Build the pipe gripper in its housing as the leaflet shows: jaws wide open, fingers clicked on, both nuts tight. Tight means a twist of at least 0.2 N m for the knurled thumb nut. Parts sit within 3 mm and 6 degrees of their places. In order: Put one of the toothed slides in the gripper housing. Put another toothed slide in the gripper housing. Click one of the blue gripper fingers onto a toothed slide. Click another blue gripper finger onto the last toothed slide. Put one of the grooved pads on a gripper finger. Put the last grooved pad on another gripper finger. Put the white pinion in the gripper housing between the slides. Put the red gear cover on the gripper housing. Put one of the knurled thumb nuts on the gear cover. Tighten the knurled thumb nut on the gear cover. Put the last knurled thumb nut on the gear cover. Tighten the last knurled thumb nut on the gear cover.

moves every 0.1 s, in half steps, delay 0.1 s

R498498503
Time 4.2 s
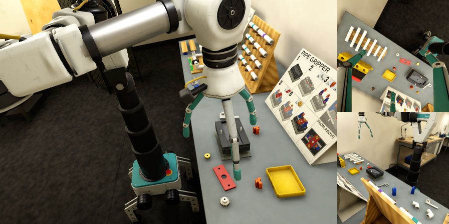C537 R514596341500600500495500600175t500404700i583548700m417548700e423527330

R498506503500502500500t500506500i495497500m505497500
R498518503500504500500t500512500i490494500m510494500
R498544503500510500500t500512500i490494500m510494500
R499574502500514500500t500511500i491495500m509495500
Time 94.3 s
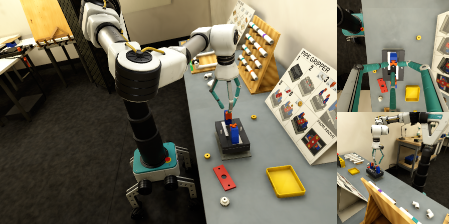C537 R533638427501600500588499452030t500479699i519511700m482511699e468553363

R471504408495494501500
R468522394495494501500
R466530386496492500500
R463534382496492500500
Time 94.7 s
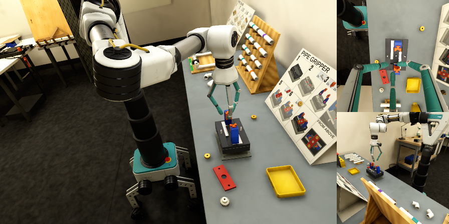C537 R529639412500600498589499454030t500479699i519511700m482511699e456547358

R462536380494492499500
R462536380493492500500
R464536381494492499500
R464536381494492499500
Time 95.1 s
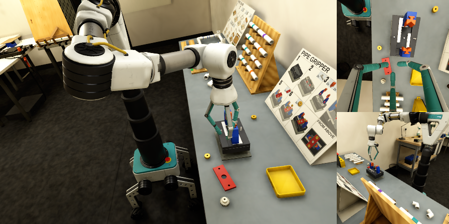C537 R523647389501600495591497459030t500479699i519511700m482511699e445541355

R462536380494492499500
R464536381494492499500
R466542386494494499500
R468550397494494499500
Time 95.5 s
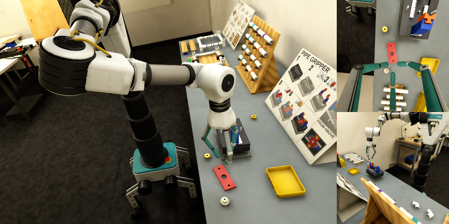C537 R517654368501600492593496464030t500479699i519511700m482511699e438536354

R476560420496494500500
R481566442
R488572465
R491572480
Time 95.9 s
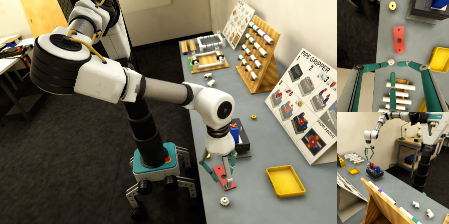C537 R514663357501600491594495466030t500479699i519511700m482511699e438538354

R493560491498500499500
R495544497
R497526501
hold
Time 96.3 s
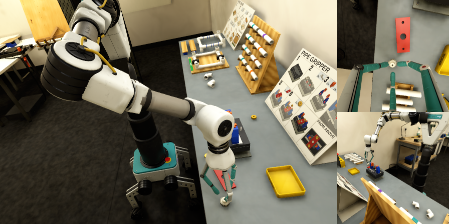C537 R513673355502599490594495466030t500479699i519511700m482511699e441542355

hold
hold
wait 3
R498502499
R499506497
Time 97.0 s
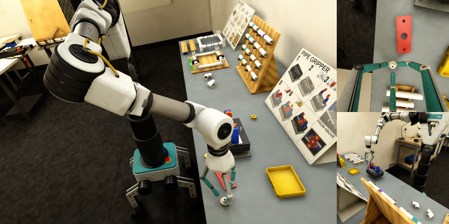C537 R513675355502599490594495466030t500479699i519511700m482511699e442542355

R499514497
R498520499
R497520501
R497516501
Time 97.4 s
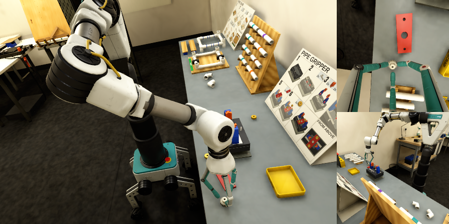C537 R513678354502599490594495466030t500479699i519511700m482511699e443544355

hold
hold
hold
Rt500502500i497498500m502499500
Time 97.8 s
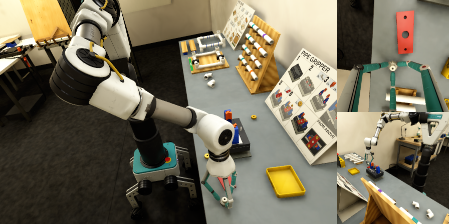C537 R513679354502599490594495466030t500479699i519511700m482511699e443545355

Rt500504500i495497500m504498500
hold
Rt500504501i495497500m504498501
Rt500504500i495497500m504498500
Rt500504500i495497500m504497500
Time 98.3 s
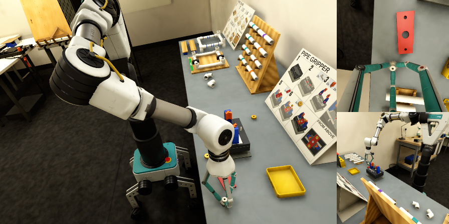C537 R513679354502599490594495466018t500484700i512507700m487508700e443545355

Rt500505500i499500500m505497500
Rt500503499i495497498m505497498
Rt500507497i490494495m510494495
Rt500505497i491494496m508495496
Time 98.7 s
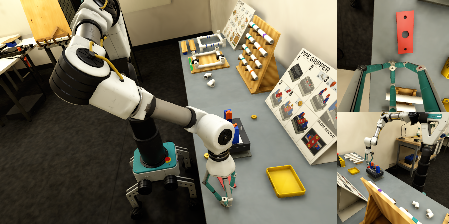C537 R513679354502599490594495466015t500486700i511507700m488507700e443545355

Ri493496497
Ri494497498
Rm507495498
hold
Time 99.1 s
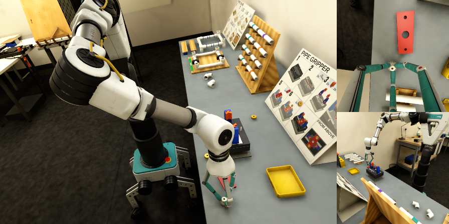C537 R513679354502599490594495466014t500486699i510506699m489507699e443545355

hold
R498484503
R500468504500498500500
R502440513500492500500
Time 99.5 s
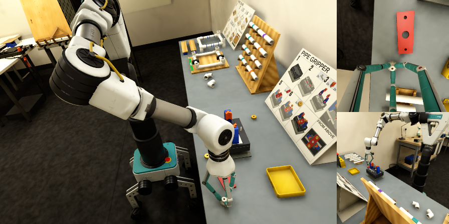C537 R513678354502599490594495466014t500486699i510506699m488507700e443544355

R505418526500486500500
R510412546500474500500
R517416569500460500500
R523426591500448500500
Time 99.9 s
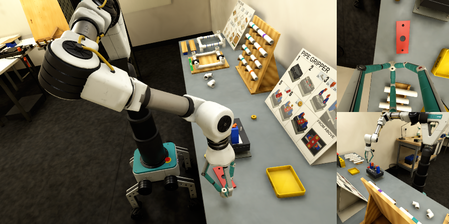C537 R515666359503599490597495476014t500486699i510506699m488507700e439538354

R528430605500438500500
R530432613500432500500
R531430619500430500500
R533430620500428500500t500505499m507494497
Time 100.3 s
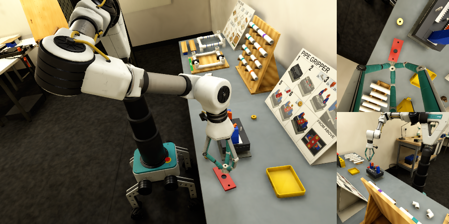C537 R520655376506599492599495512014t500486699i510506699m488507700e440538355

R533430620500428500500
R533432620500428500500
R533432620500430500500
R532432617500432500500e550524509
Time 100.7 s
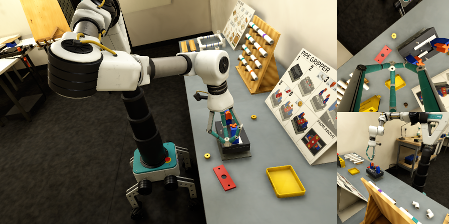C537 R527642399510599495583494556014t500485699i510506699m488506699e446542355

R529438611500434500500e557520513
R526450597500442500500
R521474582499452502500
R514510558500466500500
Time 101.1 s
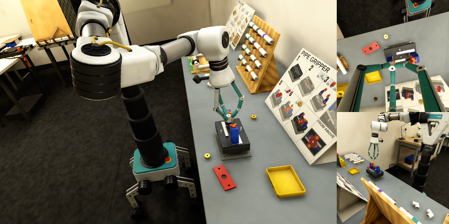C537 R531634414511599499561495579014t500485699i510506699m488506699e456546358

R510546538500478500500
R503576518
R499590509
R498592503
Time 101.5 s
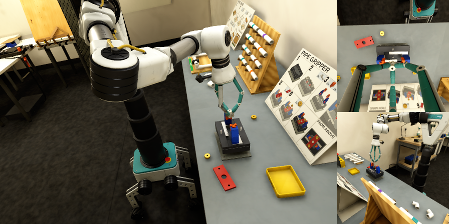C537 R533644421510599500551495586014t500485699i510506699m488506699e460551360

R498584503
R502566501
R505546503
R504526500
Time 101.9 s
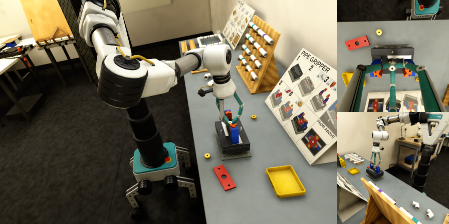C537 R534656421510599500551495586014t500485699i510506699m488506699e462556362

hold
R501502503
hold
Ri495496498
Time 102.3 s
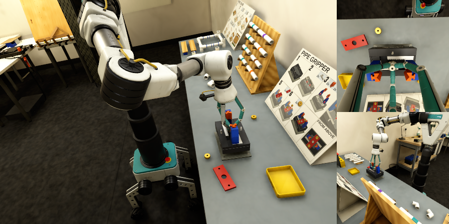C537 R534658421511599500551495586014t500485699i510506699m488506699e463557362

hold
hold
hold
R496498502502498501500
R498500503502496501500
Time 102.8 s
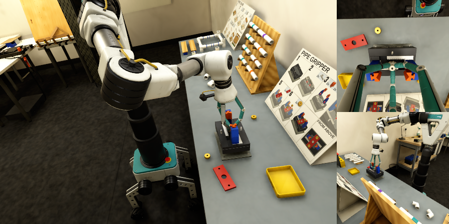C537 R534658421511599500551495586014t500485699i511505699m488506699e463557362

R499502502502494504500
R499502502502494504500
R499504502
R499508502
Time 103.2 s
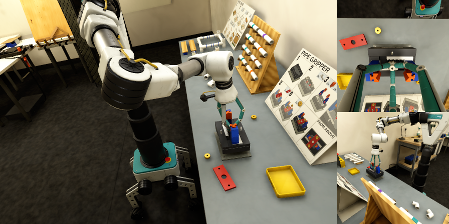C537 R534659421509600502548494588014t500485699i511505699m488506699e463557362

R496510502
R496512502
R498508503
R499506502
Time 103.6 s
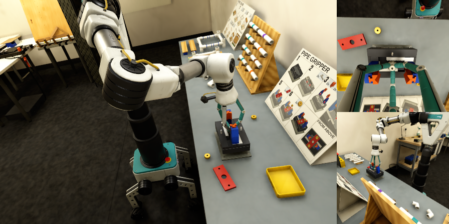C537 R534661421508600502548494588014t500485699i511505699m488506699e463558363

R499502502
hold
hold
hold
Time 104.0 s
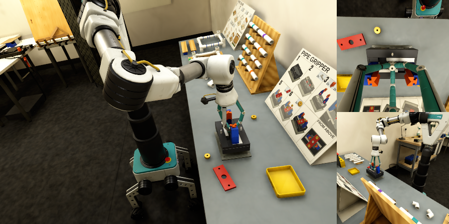C537 R534662421508600502548494588014t500485699i511505699m488506699e463559363

R499502502
R498506503
R498510503t500506498i495498499
R498510503
hold
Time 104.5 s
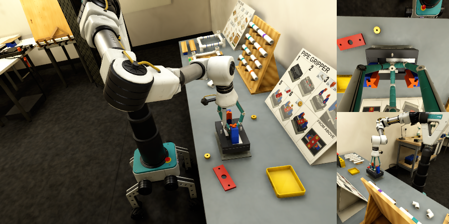C537 R534664421508600502548494588014t500485699i511506699m488506699e464559363

Rt500505499i496498499m505496498
Rt500502500i499499500m502499500
Rt500499500i501500500m499500500
Rt500499500i502501500m499501500
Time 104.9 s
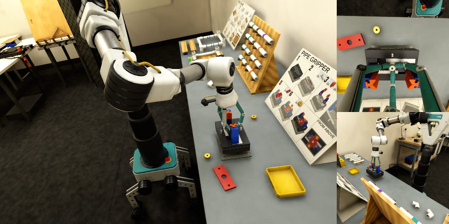C537 R534664421508600502548494588017t500484699i512506699m487507700e464559363

Rt500498500m498501500
Rt500498500i503502500
Rt500497500i503502500m498501500
hold
Ri503502500m498502500
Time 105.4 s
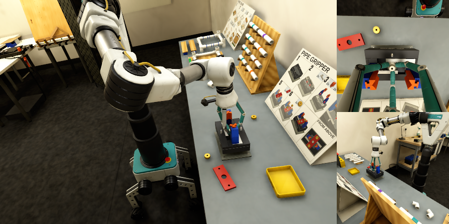C537 R534664421509600502548494588025t500480699i516509699m484509700e464560363

Rt500501500
Rt500501500
hold
Rt500499500
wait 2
R495488501498502499500
R491474499498502496500
R488454500496502495500
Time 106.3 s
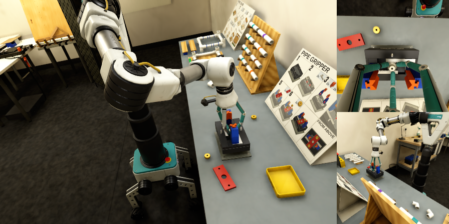C537 R534663421509600502548494588026t500480699i517509700m484510700e463559363

R488434500
R490408501
R493392500t500498500i502502500m497501499
R493394496500504500500t500492500i507505500m493504499
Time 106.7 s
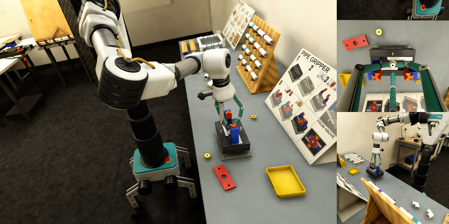C537 R533652421511599500549495587026t500480699i517509700m483510700e460554360

R493412491501510503500t500487500i512507500m488507500
R491446476501520503500t500485500i513508500m487508500
R490476459500532504500i509505500
R483506434500548504500
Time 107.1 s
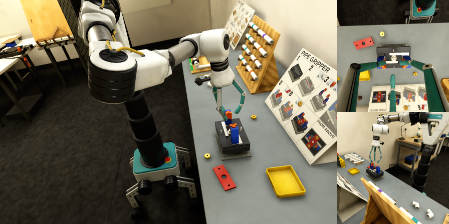C537 R532639418510599500555495583056t500465699i530517700m471517699e457549359

R479522415501564505500
R476536397501578505500
R473542386503586507500
R471544378503590507500
